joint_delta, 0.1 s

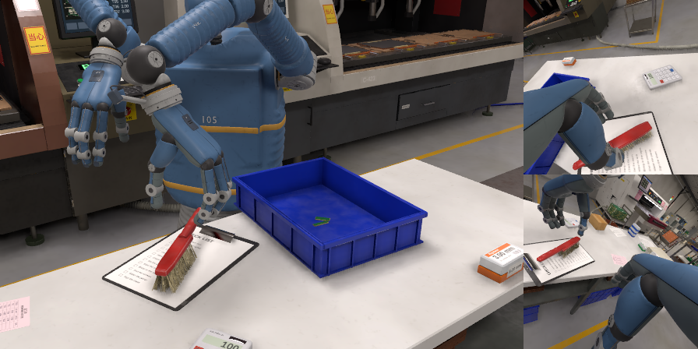R joints 159 26 36 127 93 44 -94, 571 -159 197, 0 0 -100, 100 0 0, 154, tips 26 -17 196, 37 167 198, 7 168 200, -22 168 194. L joints 129 -9 20 58 -36 -76 119, 826 124 163, 9 -23 -97, -7 -97 22, 80, tips 26 -22 198, 37 -128 199, 7 -127 199, -22 -128 194. Torso joints 118. Camera 1810 494 676, -91 -17 -39, -18 98 -1

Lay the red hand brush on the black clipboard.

R500500500500499500501500t500500500 L549499512525512474499500t500499500i500500500m500500500r500500500
